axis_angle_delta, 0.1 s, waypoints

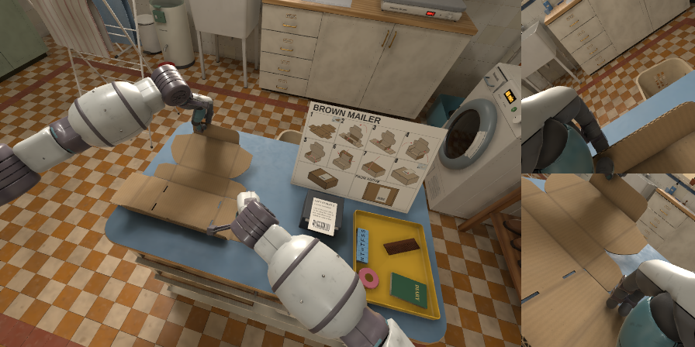R 649 -154 22, 1 0 -100, 96 27 1, 95, tips 21 0 153, 30 116 154, 6 116 154. L 929 94 114, -7 0 -100, -100 2 7, 0, tips 24 -48 133, 28 -66 135, 9 -56 78. Base. Camera 309 -257 730, 60 12 -79, 26 -97 5

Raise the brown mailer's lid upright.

right position: 0.0 0.0 -1.7; rotation: 0.09 1.00 0.00 1.3; gripper: 10.2; thumb: 0.3 -0.1 -0.1; index: 0.0 0.0 0.0; middle: -0.2 0.9 0.1
left position: 0.2 -0.1 -0.4; rotation: 0.19 -0.98 -0.02 0.3; thumb: 0.0 -0.2 -0.1; index: 0.0 0.2 -0.1; middle: 0.0 0.0 0.0
base: 0.0 0.0 0.0
